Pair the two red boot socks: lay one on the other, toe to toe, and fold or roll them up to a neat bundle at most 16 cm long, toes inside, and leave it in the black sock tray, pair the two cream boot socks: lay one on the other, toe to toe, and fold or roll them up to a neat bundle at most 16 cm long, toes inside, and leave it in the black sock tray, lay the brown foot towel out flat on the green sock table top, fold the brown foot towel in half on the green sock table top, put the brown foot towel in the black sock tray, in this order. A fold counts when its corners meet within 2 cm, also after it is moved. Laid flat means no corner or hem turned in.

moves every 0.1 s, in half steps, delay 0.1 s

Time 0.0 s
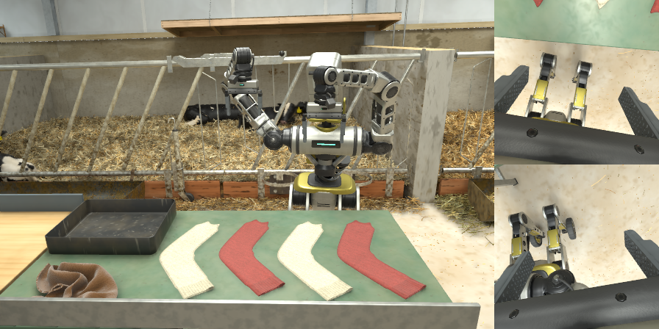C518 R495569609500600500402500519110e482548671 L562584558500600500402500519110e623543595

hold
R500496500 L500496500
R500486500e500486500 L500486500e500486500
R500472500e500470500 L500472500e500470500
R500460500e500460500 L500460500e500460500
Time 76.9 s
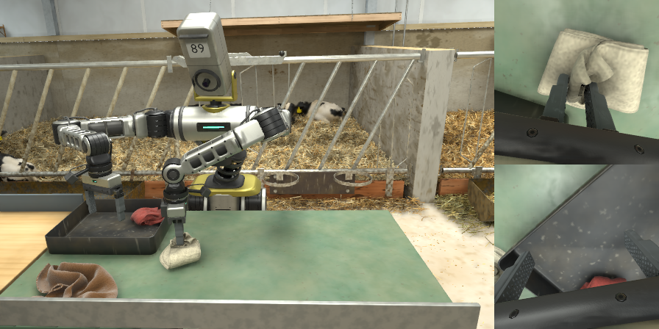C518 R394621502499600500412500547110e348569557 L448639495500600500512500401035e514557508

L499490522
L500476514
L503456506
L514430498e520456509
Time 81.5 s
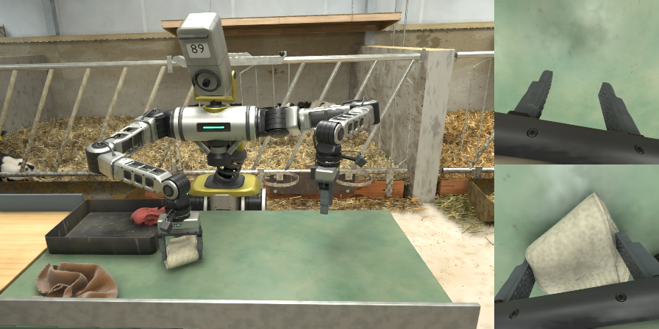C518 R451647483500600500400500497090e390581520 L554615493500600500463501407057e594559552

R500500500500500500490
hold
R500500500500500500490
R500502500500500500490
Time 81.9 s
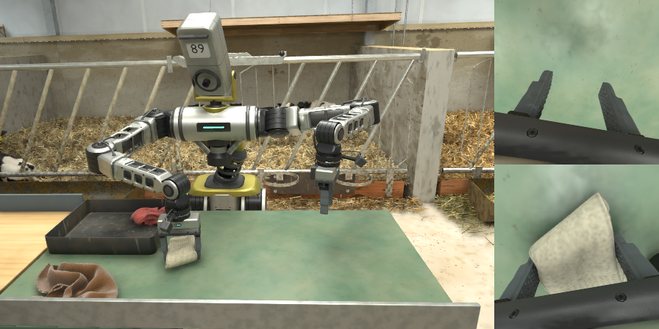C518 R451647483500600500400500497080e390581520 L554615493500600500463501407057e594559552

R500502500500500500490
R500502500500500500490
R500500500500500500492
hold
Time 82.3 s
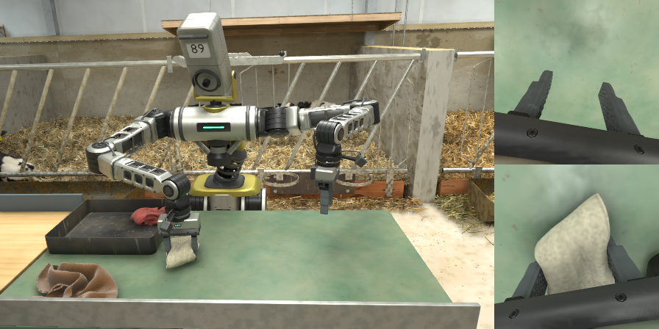C518 R451647483500600500400500497060e390581520 L554615493500600500463500407057e594559552

R500502500500500500490
R500502500500500498490
R500502500500500498490
R500502500500500500490
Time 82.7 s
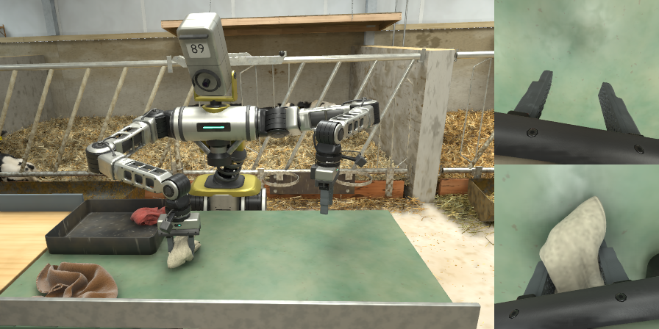C518 R451647483500600500400500497043e390581520 L554615493500600500463500407057e594559552

R502502500500500500493
hold
hold
hold
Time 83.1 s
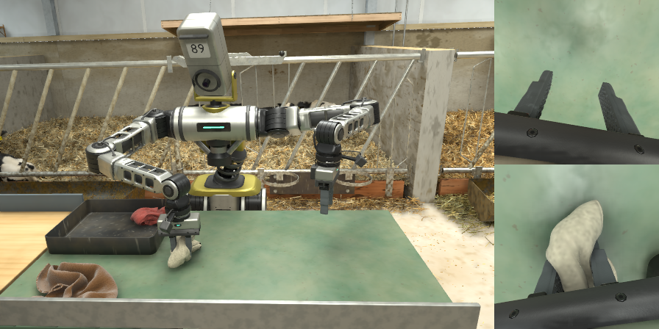C518 R451647483500600500400500497027e390581520 L554615493500600500463500407057e594559552

R500502500500500500490
R500502500500500500490
R500500500500500500494
hold
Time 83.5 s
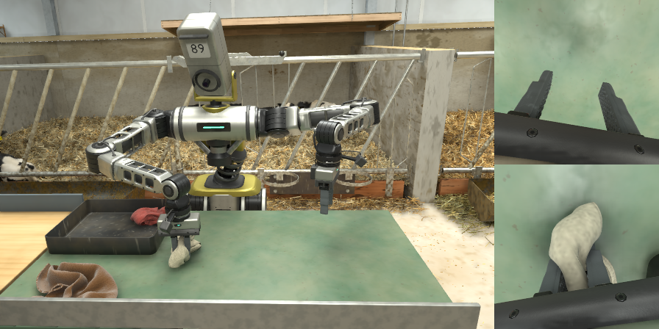C518 R451647483500600500400500497020e390581520 L554615493500600500463500407057e594559552

hold
hold
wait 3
R495482505e490480501
R489460508e484470502
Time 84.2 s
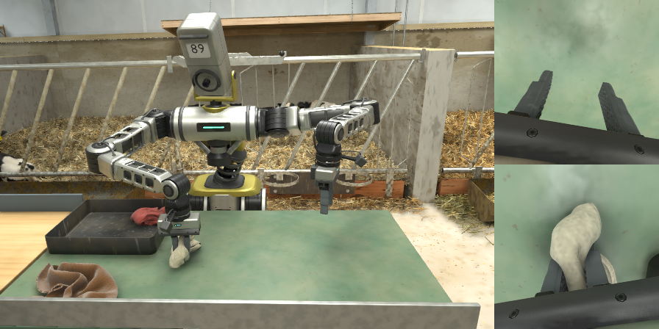C518 R451646483500600500400500497017e390581520 L554615493500600500463501407057e594559552

R481434511e479468505
R476416516e469460511
R471406523502504500500
R462408528502510502500
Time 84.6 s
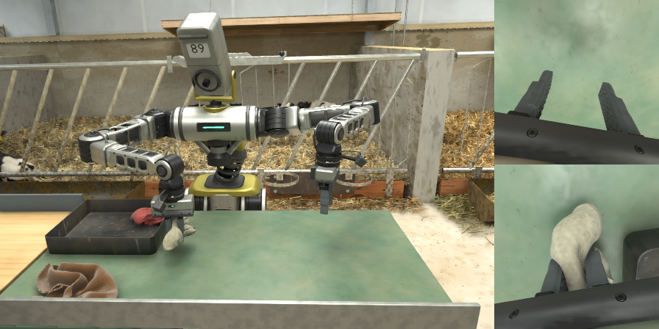C518 R447631486500600499400500497017e385574521 L554615493500600500463501407057e594559552

R445420538505524503500
R429434551507538505500
R418454561507550507500
R413470566509556509500
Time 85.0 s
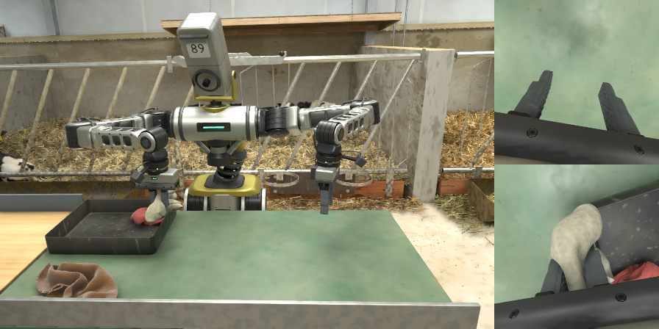C518 R432614497497600503403497523017e370564530 L554615493500600501463501407057e594559552

R409486566509560509500
R408494564509564509500
R409496566509564509500
R409496566512564510500e441500581
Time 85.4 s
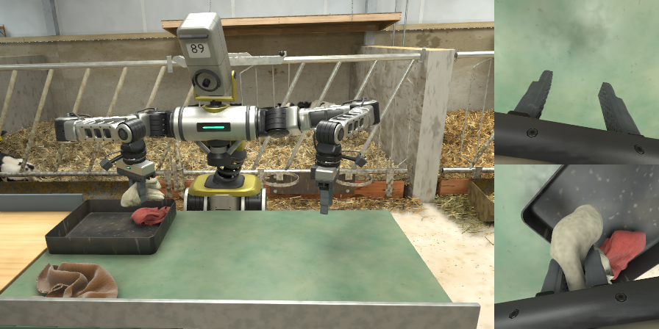C518 R415612510495599510419490558017e359564541 L554615493500600501463501407057e594559552

R409496566512562510500e448500587
R411496566509562509500e451506594 Le498494500
R411498566509562509496e458512599
R410502564509562509508
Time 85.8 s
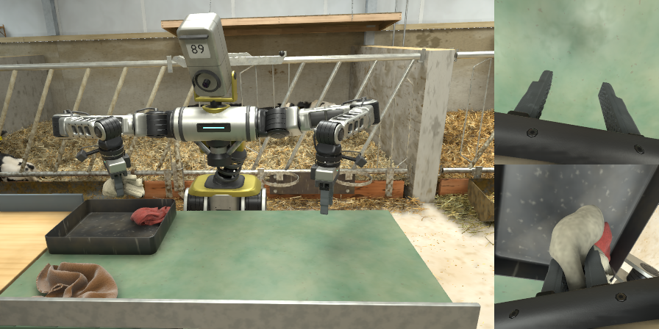C518 R395611524496598519455481587016e347565560 L554615493500600501463501407057e594559552

R412514564509558509500
R416530561507552509500
R431554551505540507500
R447572538505526503500
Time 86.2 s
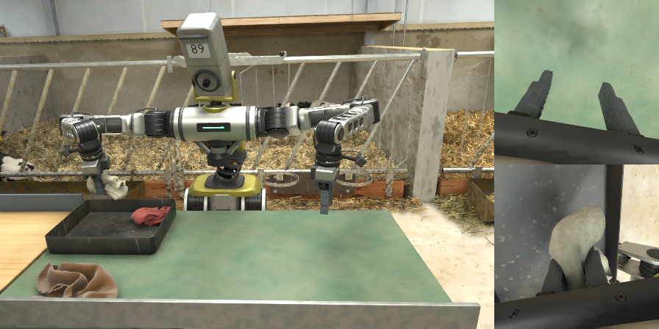C518 R377616537500597526495474596016e341569583 L554615493500600500463500407057e594559552

R463582526502514502500
R474586518
R478582515
R478574513
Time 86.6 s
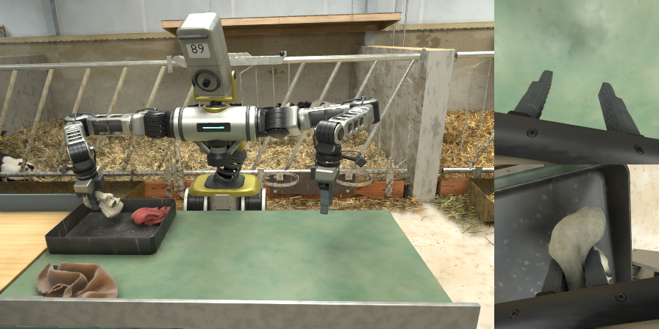C518 R370634543501596528504472596016e341572593 L554615493500600500463500407057e594559552

R473554512
R473532510500500500517
R482510505
R493494497498500500540
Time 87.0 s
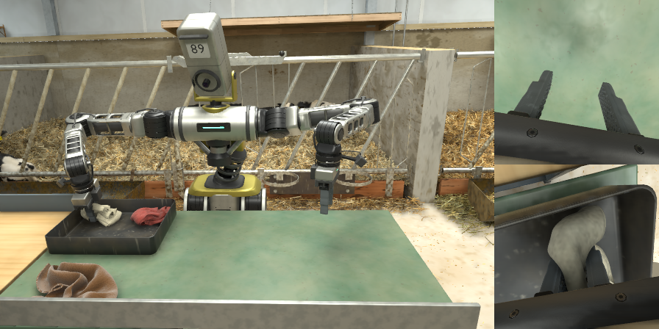C518 R364644545501596528504472596032e341572596 L554615493500600500463500407057e594559552

R501488494498500500532
R501488494
hold
hold
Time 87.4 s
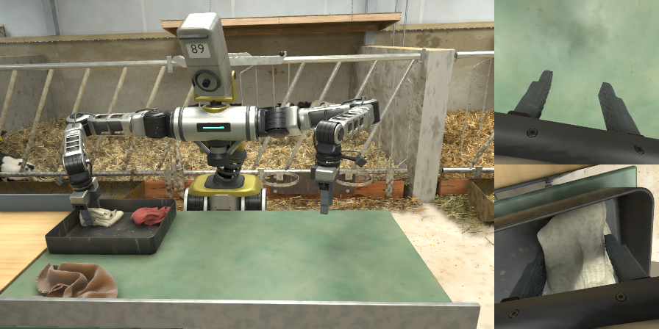C518 R364642544501596527504473596066e341572596 L554615493500600500463501407057e594559552

hold
hold
R500478498
R499454496
R501426492
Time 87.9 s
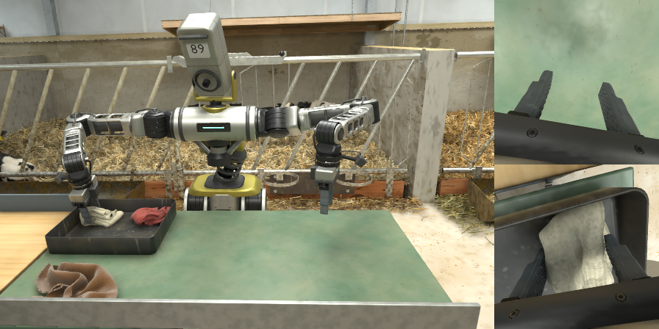C518 R364638544501596527504473596066e341572596 L554615493500600500463501407057e594559552

R500408484500498500500
R499410454496488499500
R500426417491476497500
R499462385487464494500
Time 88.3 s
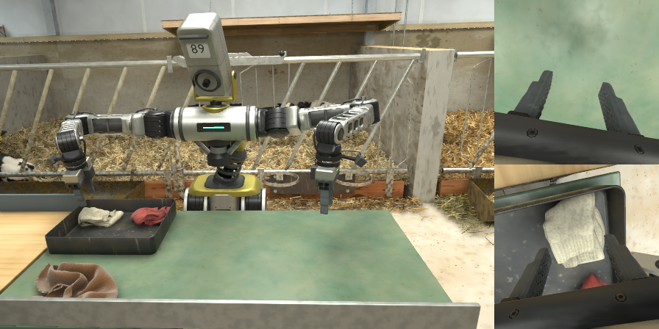C518 R364620537500597524498476597066e341571594 L554615493500600500463500407057e594559552

R498494365485456492500e509484398 Le500502500
R499510357483452492500
R499512355481452495500
R499516357481452495500
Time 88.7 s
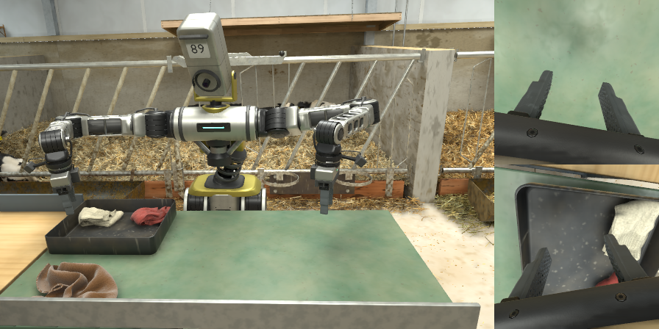C518 R363618508500599514466487593066e343568573 L554615493500600500463500407057e594559552

R497514357481452493500
R496512367481456493500
R499512383483462494500
R499510411486472498500e538500440
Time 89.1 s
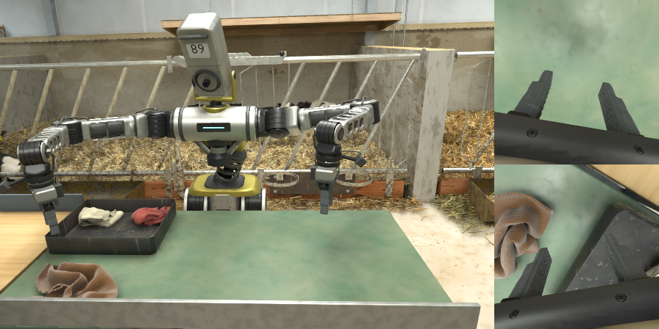C518 R363621480503600501437501578066e351568552 L554615493500600500463500407057e594559552

R497508440490480499500e528494459
R497504468494490499500e515498480
hold
hold
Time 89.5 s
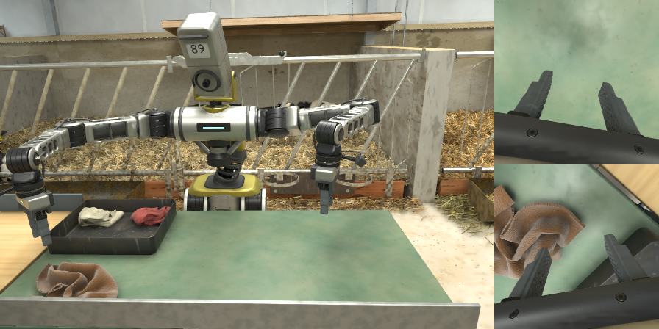C518 R363622469504600496428506569066e357568543 L554615493500600501463501407057e594559552

hold
hold
R496520501500498500494
R496542503500496500483
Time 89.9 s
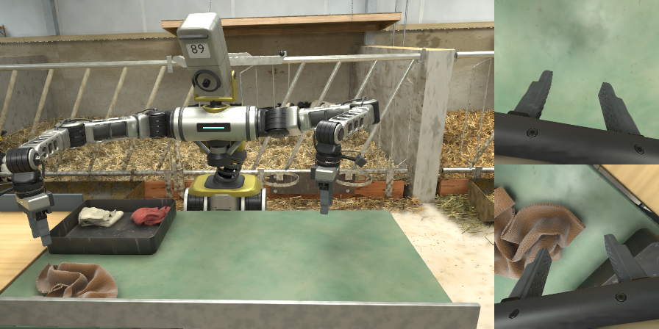C518 R363622469504600496428506569066e357568543 L554615493500600500463501407057e594559552

R495564505500496500500
R493576505500494500493
R492578503500494500500
R496570503500496500500
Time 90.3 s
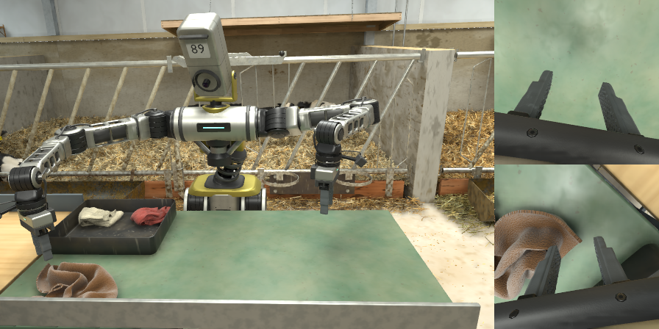C518 R362636470504600496425506566042e357573543 L554615493500600500463500407057e594559552

R498554502
R500536500498498500491
R502518498
R505506495498500498492
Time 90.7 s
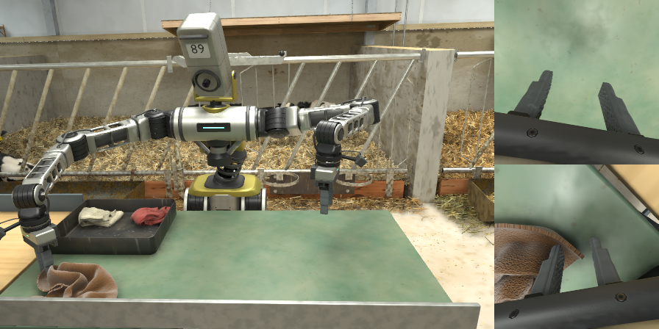C518 R361647470504600496424506565033e357578543 L554615493500600500463500407057e594559552

R507500493
R507500493497500496490
R509500493497500496490
R507502495495500495494
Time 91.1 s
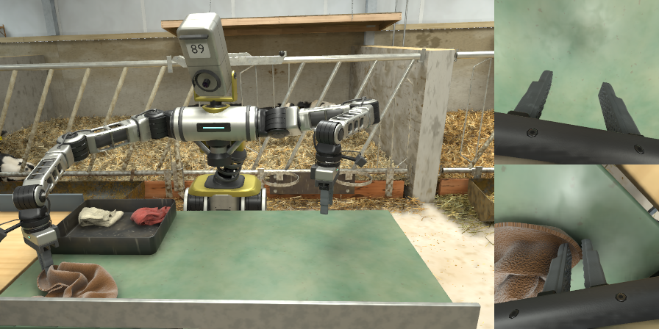C518 R363647468506600494424509565014e358579542 L554615493500600500463500407057e594559552

R509500495493500493500
R505500495493500491495
R503500495495500493500
R502502498495500495500
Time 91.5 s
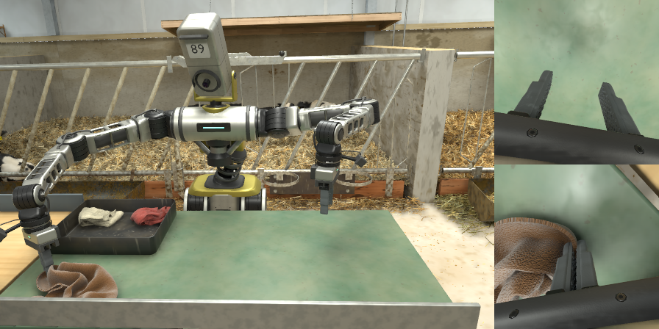C518 R364647467512599490425516564003e357579544 L554615493500600500463500407057e594559552

R502502498497500496500
hold
hold
hold
